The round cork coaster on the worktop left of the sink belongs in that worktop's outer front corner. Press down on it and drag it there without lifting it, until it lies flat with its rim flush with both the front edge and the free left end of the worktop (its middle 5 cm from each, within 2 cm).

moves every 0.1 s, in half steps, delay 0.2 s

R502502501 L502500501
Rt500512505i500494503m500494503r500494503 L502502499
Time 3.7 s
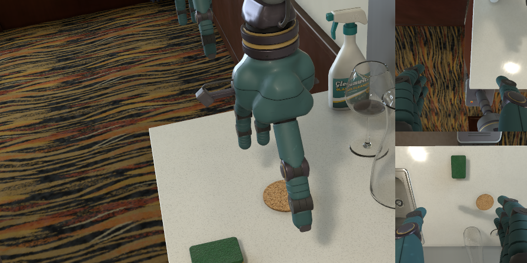C533 R516644431500600500484500599202t500381732i537616735m500616735r463616735e422510397 L484634573500600500517500401201t500620732i537383734m500383734r463383734e387500547

Rt500550516i500470511m500470511r500470511
Rt500603513i500435516m500435516r500435516
Rt500642489i500421512m500421512r500421512
Rt500639462i500429504m500429504r500429504 L502500501
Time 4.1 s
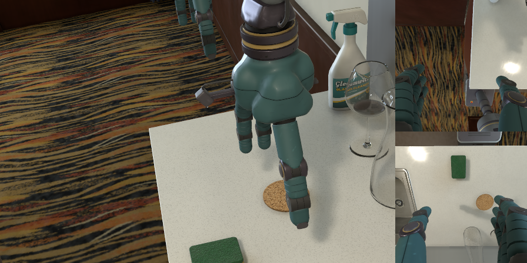C533 R516644431500600500484500599166t500406742i537600742m500600742r463600742e422510397 L483634572501600500517500401201t500620732i537383734m500383734r463383734e387500547

Ri500458499m500458499r500458499
Rt500549470
Rt500534477i500490498m500476498r500490498
Rt500529479m500476499
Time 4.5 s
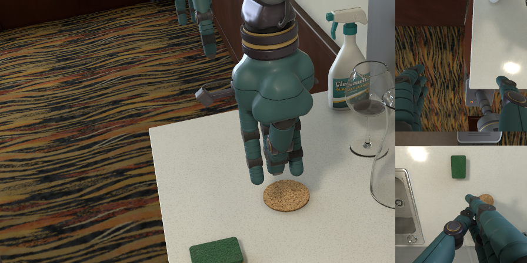C533 R516644431500600500484500599000t500528732i537522750m500547753r463522750e422510397 L483634573501600500517500401201t500620732i537383734m500383734r463383734e386500547

R511506507502496501500t500529478m500471498
R524512519504488501500t500525479m500470498
R538526535505480503500t500529477m500479499
R548540546505478503500t500532474m500481499
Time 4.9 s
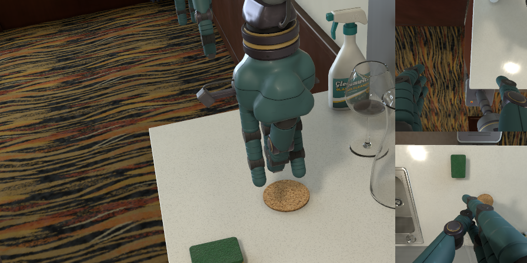C533 R517644432500600501482499598000t500528731i537515749m500551753r463515749e422510397 L483634573501600500517500401201t500620732i537383734m500383734r463383734e386500547

R552556553506476502500t500532474m500480499
R552566553506476500500t500532473m500482499
R546576547506476500500t500531473m500481499
R540584537506478500500t500532471m500484499
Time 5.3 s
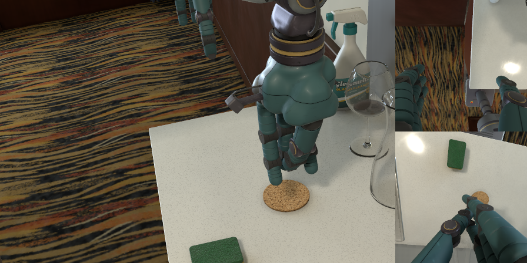C533 R526652441496600505466494594000t500527731i537515749m500550753r463515749e431524401 L484634573501600500517500401201t500620732i537383734m500383734r463383734e386500547

R532586529506478500500t500534469m500483499
R524582519507478498500t500533470m500485499
R515568512507480498500t500527476m500483499
R511550507505482497500t500529474m500484499 L502500499
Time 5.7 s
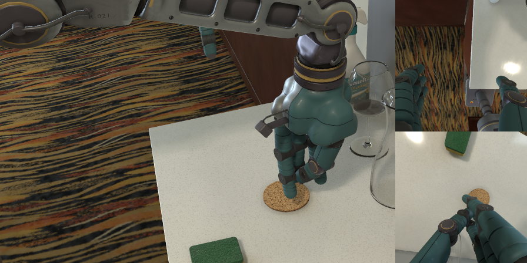C533 R532668449493599508452490587000t500526730i537515749m500550753r463515749e439545408 L483634573501600500517500401201t500620732i537383734m500383734r463383734e386500547

R508530502503488497500m500483499
Rt500532473m500485499
Rt500533472
Rt500530475
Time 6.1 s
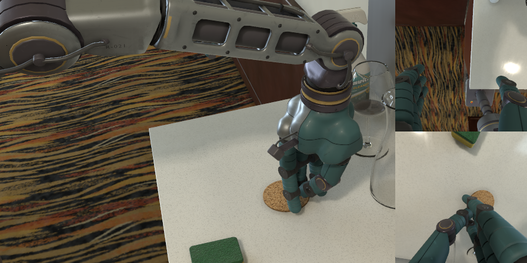C533 R534678450492599510442488581000t500525730i537515749m500548753r463515749e441556409 L484634573501600500517500401201t500620732i537383734m500383734r463383734e386500547

Rt500532473
Rt500529476
Rt500533472
R504502499t500530475
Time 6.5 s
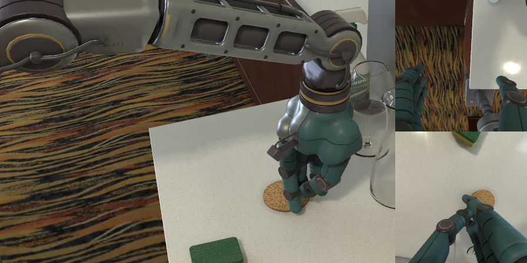C533 R534677450493599510442488581000t500525730i537515749m500548753r463515749e441554408 L484634573500600500517500401201t500620732i537383734m500383734r463383734e386500547

Rt500534471
Rt500533472
Rt500530475
Rt500533472
Rt500530475
R502504501t500532473
R500512500501498502500t500529476
R499522502501496502500t500533472
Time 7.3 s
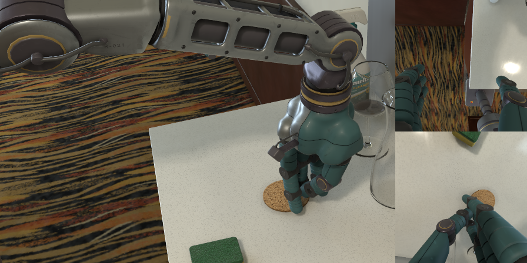C533 R534677450493599510442488581000t500525730i537515749m500548753r463515749e441555408 L484634572500600500517500401201t500620732i537383734m500383734r463383734e387500547

R499526502501496502500t500530475
R501524504502496501500t500533471
R499518502t500533472 L502500501
R499516502t500530475
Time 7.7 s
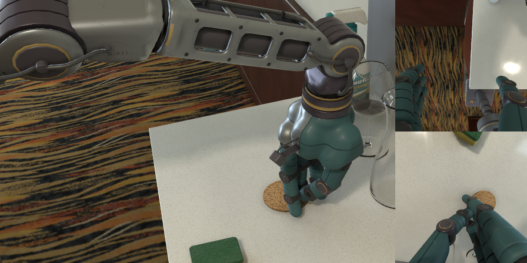C533 R534681451491599510441487579000t500525730i537515749m500548753r463515749e442558409 L484634572500600500517500401201t500620732i537383734m500383734r463383734e386500547

R493512511498498499500t500533472
R483510525498496499500t500530475
R468510543498492499500t500533472
R456510557498490499500
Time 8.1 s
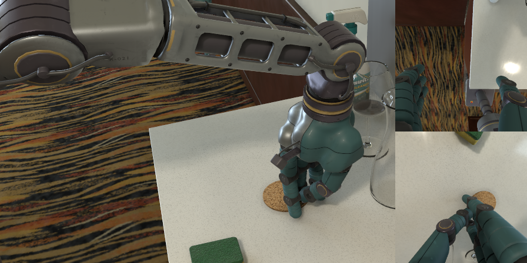C533 R533681451491599512440485578000t500525730i537515749m500548753r463515749e442559409 L483634572501600500517500401201t500620732i537383734m500383734r463383734e386500547

R444510572498488499500t500529476
R435508582498488499500t500532473i500502501
R428508585t500530475
R424508584498496499500t500533472i500503501
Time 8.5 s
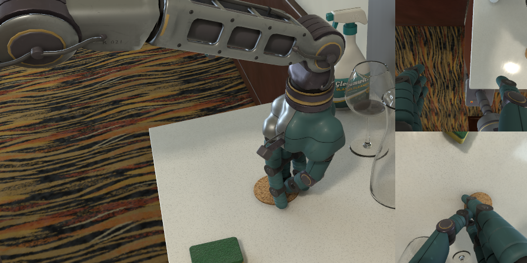C533 R526681461491599512435485575000t500525730i537513748m500548753r463515748e441552411 L483634573500600500517500401201t500620732i537383734m500383734r463383734e387500547

R423508581t500529476
R423508581t500532473
R425508582t500530475i500504501
R425508582t500533472
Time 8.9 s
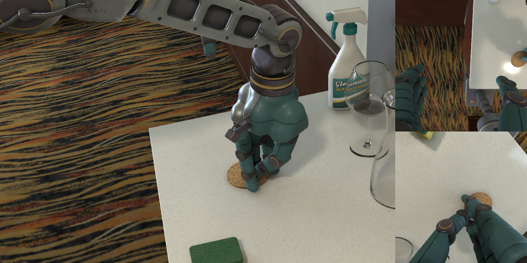C533 R511681478491599511432486572000t500525730i537513749m500548753r463515748e437542416 L483634573500600500517500401201t500620732i537383734m500383734r463383734e387500547

R425508582t500530475i500504501
R425508582t500533472
R425508582i500505501
R425508582t500529476
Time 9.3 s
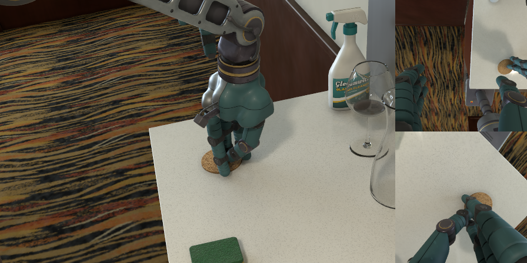C533 R496681494491599510432486572000t500525730i537513749m500548753r463515748e434535424 L483634573500600500517500401201t500620732i537383734m500383734r463383734e387500547

R425506582t500532473
R425506580t500529476i500506501
R431506575t500533472
R437506566
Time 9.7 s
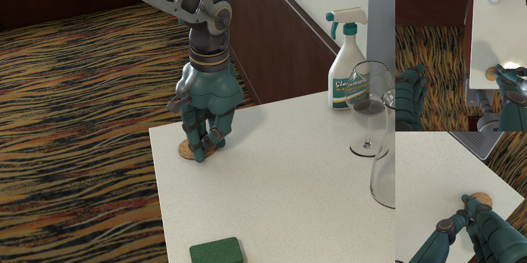C533 R482681509491599510432486572000t500525730i537513749m500548753r463515748e430531433 L483634573500600500517500401201t500620732i537383734m500383734r463383734e387500547

R449506553t500529476
R458508543t500533473
R472506530t500532473
R480508520t500530475
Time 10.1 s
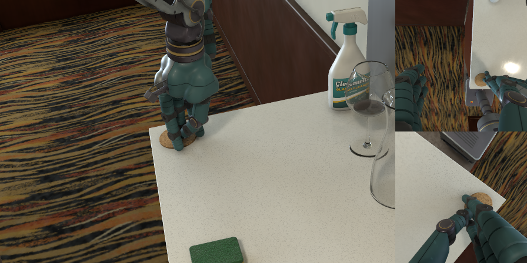C533 R469681523491599510432487572000t500525730i537514749m500548753r463515748e426528442 L483634573500600500517500401201t500620732i537383734m500383734r463383734e387500547

Rt500529476
R495506503t500529475i500506501
Rt500532473
Rt500533472
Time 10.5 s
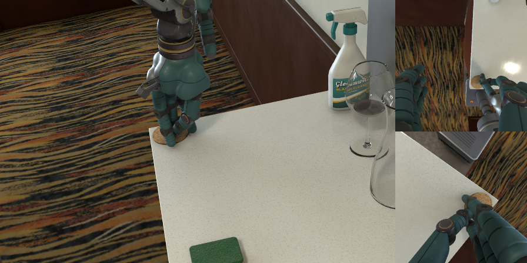C533 R465681527491599510432486572000t500525730i537514748m500548753r463515748e425528445 L483634573500600500517500401201t500620732i537383734m500383734r463383734e387500547

Rt500532474
R503504497t500533473
R506502491t500532474i500505501
R512488485t500533473
R518468478t500532474
R526444472t500533473i500498500
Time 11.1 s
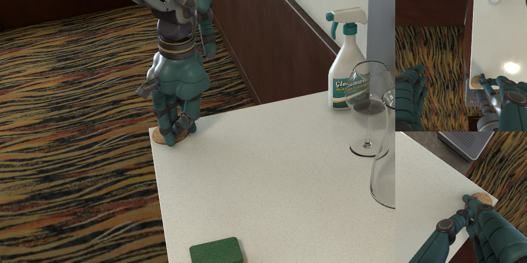C533 R465681527490599510432486572000t500525729i537517749m500549753r463515748e425528444 L483634573501600500517500401201t500620732i537383734m500383734r463383734e387500547

R531430469t500532474i500496500
R534424465t500533473
R534422464t500532474i500497499
R531428467t500533473
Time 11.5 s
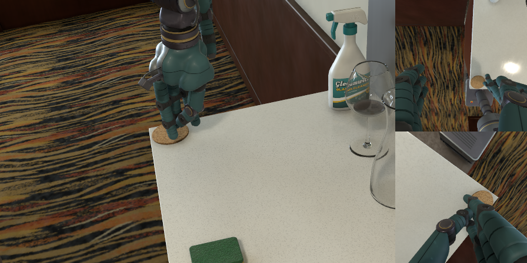C533 R469671522491599511432486572000t500525729i537518749m500549753r463515748e424522439 L483634573500600500517500401201t500620732i537383734m500383734r463383734e387500547

R528438472t500532474
R520460480t500529475
Rt500532473
Rt500530475
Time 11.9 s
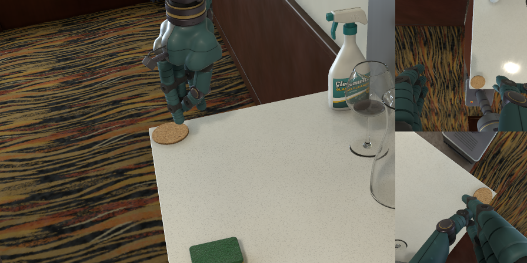C533 R475656516491599511432486572000t500525729i537514748m500549753r463515748e422516432 L483634573500600500517500401201t500620732i537383734m500383734r463383734e387500547

hold
Rt500529476
Rt500532474
R502500499t500530475
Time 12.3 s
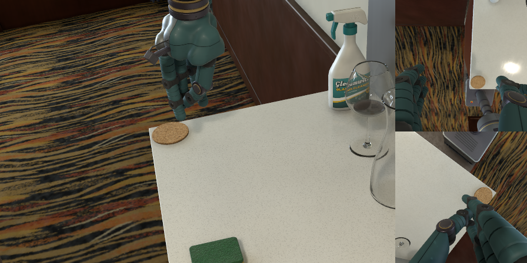C533 R476654515491599510432486572000t500525729i537515748m500549753r463515748e422515431 L484634573500600500517500401201t500620732i537383734m500383734r463383734e387500547

Rt500533472
hold
Rt500529475
Rt500529476
